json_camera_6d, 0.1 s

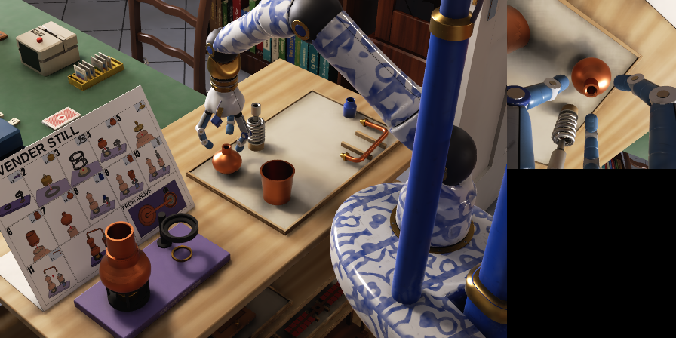R -64 -68 1867, 0 78 63, -76 -41 50, 63, tips 0 -40 146, 34 20 147, -35 20 146. Base. Camera 1221, 0 -78 -63
{"arm": {"position": [-0.064, -0.068, 1.867], "rotation": [-0.645, 0.481, -0.594, -0.764, -0.405, 0.503], "gripper": 0.063, "thumb": [0.000, -0.040, 0.146], "index": [0.034, 0.020, 0.147], "middle": [-0.035, 0.020, 0.146]}, "base": [0.000, 0.000, 0.000]}

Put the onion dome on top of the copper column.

{"arm": {"position": [-0.064, -0.057, 1.878], "rotation": [-0.646, 0.481, -0.593, -0.763, -0.405, 0.503], "gripper": 0.043, "thumb": [0.000, -0.028, 0.146], "index": [0.024, 0.014, 0.147], "middle": [-0.025, 0.014, 0.146]}, "base": [0.000, 0.000, 0.000]}
